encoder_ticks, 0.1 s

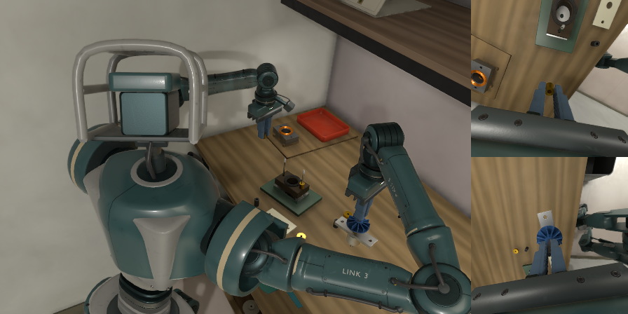R joints 130 77 -103 122 -68 107 -33, 330 -330 270, 0 0 -100, -98 18 0, 7. L joints 92 18 -82 67 89 -98 -51, 561 96 181, 0 0 -100, -98 18 0, 15. Torso joints 374. Base. Camera -349 -486 930, 62 48 -62, 61 -79 1
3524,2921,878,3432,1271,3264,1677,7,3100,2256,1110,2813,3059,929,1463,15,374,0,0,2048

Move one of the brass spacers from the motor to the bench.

3530,2916,882,3426,1277,3271,1679,0,3094,2308,1082,2825,3065,956,1422,10,369,0,0,2048
